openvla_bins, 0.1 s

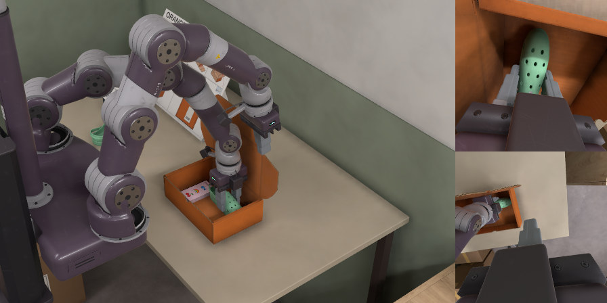R 87 -10 1718, 14 73 67, 58 49 -65, 0. L 2 143 2012, 0 80 60, -81 35 -47, 40. Base. Camera 1349, 0 -80 -60

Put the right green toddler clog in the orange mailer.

128 128 128 128 128 128 0 128 128 128 128 128 128 178 128 128 128
